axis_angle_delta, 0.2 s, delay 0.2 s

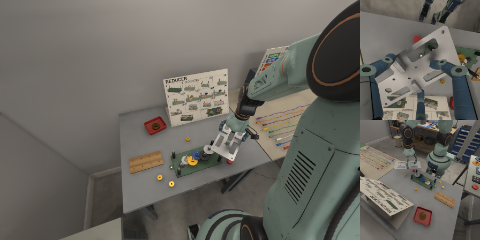R 367 -103 155, -6 6 -100, 23 97 4, 92, tips 0 -63 146, 28 16 146, -56 35 147. Base. Camera 46 197 715, 65 -11 -76, -17 -99 0

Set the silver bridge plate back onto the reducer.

position: -0.7 7.5 1.3; rotation: 0.07 0.03 -1.00 13.9; gripper: 7.7; thumb: 0.1 2.3 0.0; index: 0.0 0.0 0.0; middle: 2.1 -3.0 -0.2
base: 0.0 0.0 0.0
